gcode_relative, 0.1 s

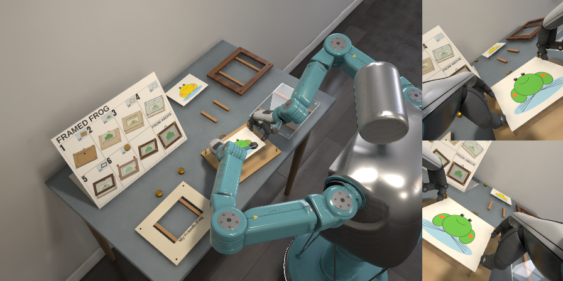R 499 22 49, 4 19 -98, 98 -20 0, 29, tips 13 17 124, 15 78 125, 6 44 72. L 531 191 49, -3 -19 -98, -98 18 -1, 29, tips 15 -16 124, 15 -77 125, 6 -43 74. Base. Camera 40 831 1234, 39 -46 -80, -77 -64 -1

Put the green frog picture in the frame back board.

T1 G91 G1 X0.5 Y-0.1 Z-1.3 A0.0 B0.0 C0.0 S28.1
T2 G91 G1 X0.2 Y-0.1 Z-0.6 A0.0 B0.0 C0.0 S29.0
